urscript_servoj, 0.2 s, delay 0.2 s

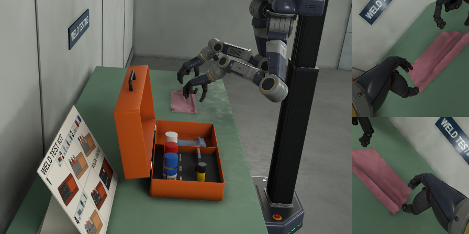R joints -26 -6 12 112 2 -61 -2, 437 -106 70, 13 2 -99, 95 28 13, 54, tips 15 12 124, 23 82 125, 7 82 125, -10 40 66, -21 39 59. L joints 76 44 -123 117 3 -57 48, 410 120 70, 13 -2 -99, -95 28 -13, 54, tips 15 -12 124, 24 -81 126, 6 -82 126, -10 -41 66, -21 -40 59. Torso joints 636. Base. Camera 555 2125 837, -3 -92 -40, -100 0 7
servoj([-0.4544, -0.1133, 0.2058, 1.9546, 0.0332, -1.0634, -0.0400]) # right
rq_move(111) # right
set_thumb([0.015, 0.012, 0.124]) # right
set_index([0.023, 0.082, 0.125]) # right
set_middle([0.007, 0.082, 0.125]) # right
set_ring([-0.010, 0.040, 0.066]) # right
set_little([-0.021, 0.039, 0.059]) # right
servoj([1.3270, 0.7592, -2.1402, 2.0352, 0.0480, -0.9951, 0.8429]) # left
rq_move(111) # left
set_thumb([0.015, -0.012, 0.124]) # left
set_index([0.024, -0.081, 0.126]) # left
set_middle([0.006, -0.082, 0.126]) # left
set_ring([-0.010, -0.041, 0.066]) # left
set_little([-0.021, -0.040, 0.059]) # left
set_torso([0.636])
set_base([0.000, 0.000, 0.0000])

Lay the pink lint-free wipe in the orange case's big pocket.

servoj([-0.3883, 0.0322, 0.2995, 1.8491, 0.2950, -1.1975, -0.4765]) # right
rq_move(110) # right
set_index([0.023, 0.081, 0.125]) # right
servoj([1.2227, 0.9487, -2.0936, 2.0008, 0.3277, -0.8162, 0.6589]) # left
rq_move(110) # left
set_thumb([0.015, -0.012, 0.125]) # left
set_index([0.024, -0.082, 0.126]) # left
set_base([0.000, 0.000, 0.0002])
